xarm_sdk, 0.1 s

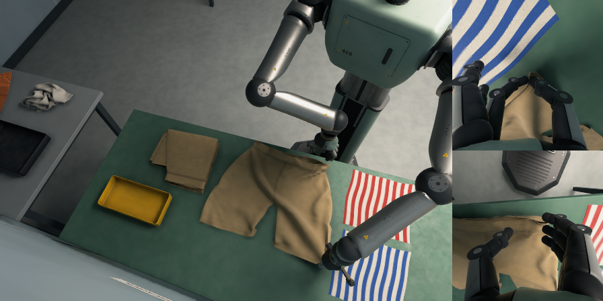R 250 14 100, 0 -1 -100, -35 94 -1, 50, tips 0 -34 145, 23 33 147, 0 33 146, -23 32 146. L 613 284 53, 0 0 -100, 87 -49 0, 0, tips 0 11 145, 23 -78 145, 0 -5 146, -23 -78 145. Base. Camera 902 172 1280, -30 -37 -88, -64 76 -10
right.set_servo_cartesian([250.2, 14.4, 99.8, -179.5, 0.0, -159.3])
right.set_gripper_position(334)
right.move_thumb(0.0, -34.2, 144.7)
right.move_index(23.0, 32.6, 146.6)
right.move_middle(0.0, 33.0, 146.3)
right.move_ring(-23.0, 32.3, 146.2)
left.set_servo_cartesian([612.5, 283.6, 52.6, -180.0, 0.1, 61.0])
left.set_gripper_position(0)
left.move_thumb(0.0, 10.6, 144.7)
left.move_index(23.0, -78.1, 144.7)
left.move_middle(0.0, -5.3, 146.1)
left.move_ring(-23.0, -78.4, 144.6)
base.move(0.0, 0.0, 0.0)

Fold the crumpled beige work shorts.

right.set_servo_cartesian([250.2, 16.9, 98.4, -179.6, 0.0, -159.3])
right.set_gripper_position(336)
right.move_thumb(0.0, -34.1, 144.7)
right.move_index(23.0, 32.1, 146.5)
right.move_middle(0.0, 33.2, 146.2)
right.move_ring(-23.0, 32.4, 146.1)
left.set_servo_cartesian([613.8, 286.5, 52.1, -179.6, -0.3, 60.4])
left.move_thumb(0.0, -17.0, 128.2)
left.move_index(23.0, -78.5, 144.7)
left.move_middle(0.0, 33.3, 117.2)
left.move_ring(-23.0, -78.0, 144.8)
